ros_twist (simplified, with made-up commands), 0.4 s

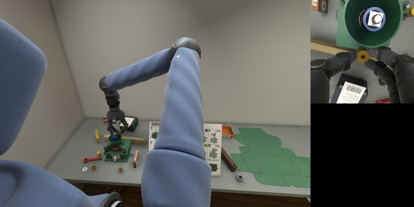R 688 141 142, 0 0 -100, -25 97 0, 14, tips 0 -21 176, 15 16 178, -15 15 178. Base. Camera 10 -239 798, 84 16 -51, 19 -98 -1

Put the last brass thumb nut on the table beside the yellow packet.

twist: {linear: {x: 0.000, y: 0.001, z: 0.060}, angular: {x: 0.00, y: 0.00, z: 0.00}}
gripper: {position: 0.001}
thumb: {thumb_x: 0.000, thumb_y: 0.000, thumb_z: 0.000}
index: {index_x: 0.000, index_y: 0.001, index_z: 0.000}
middle: {middle_x: 0.000, middle_y: 0.001, middle_z: 0.001}
cmd_vel: {linear: {x: 0.000, y: 0.000}, angular: {z: 0.000}}
